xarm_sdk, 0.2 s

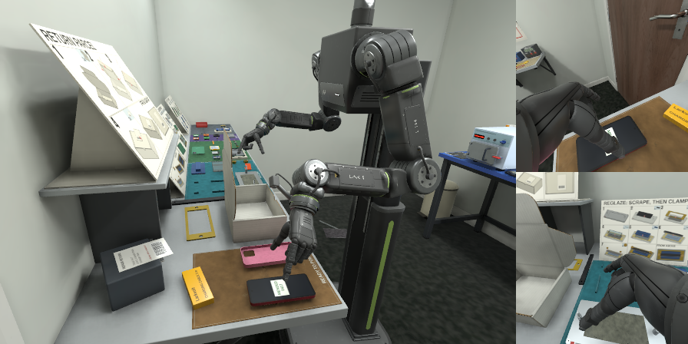R 368 -190 1009, 6 67 -74, 100 -9 0, 61, tips 13 -11 103, 13 89 104, 5 37 63, -8 34 56, -18 33 50. L 370 425 949, 47 4 -88, 6 -100 -1, 61, tips 13 11 103, 13 -89 104, 5 -37 63, -8 -33 56, -18 -32 51. Base. Camera 484 883 1326, -13 -93 -35, -99 13 2
right.set_servo_cartesian([368.4, -189.8, 1009.5, -180.0, -41.9, 85.1])
right.set_gripper_position(640)
right.move_thumb(12.7, -10.6, 103.2)
right.move_index(12.9, 88.8, 103.9)
right.move_middle(4.8, 36.5, 62.9)
right.move_ring(-8.3, 33.9, 55.7)
right.move_little(-18.2, 33.1, 50.5)
left.set_servo_cartesian([370.1, 425.2, 949.5, -179.1, -28.1, 3.3])
left.set_gripper_position(640)
left.move_thumb(12.7, 10.6, 103.2)
left.move_index(12.9, -88.8, 103.9)
left.move_middle(4.9, -36.6, 62.9)
left.move_ring(-8.2, -33.4, 55.8)
left.move_little(-18.2, -32.3, 50.6)
base.move(0.0, 0.0, 0.0)

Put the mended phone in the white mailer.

right.set_servo_cartesian([368.4, -189.7, 1009.5, -180.0, -41.9, 85.1])
right.set_gripper_position(643)
right.move_thumb(12.5, -10.3, 103.3)
right.move_index(13.5, 89.0, 104.3)
right.move_middle(4.8, 36.5, 62.8)
right.move_ring(-8.5, 34.0, 55.6)
right.move_little(-18.1, 33.2, 50.5)
left.set_servo_cartesian([368.0, 423.2, 939.6, -179.1, -28.1, 3.3])
left.move_thumb(12.6, 10.3, 103.3)
left.move_index(13.5, -89.0, 104.3)
left.move_middle(4.9, -36.6, 62.8)
left.move_ring(-8.3, -33.3, 55.9)
left.move_little(-18.1, -32.3, 50.5)
base.move(0.1, -0.2, 0.0)
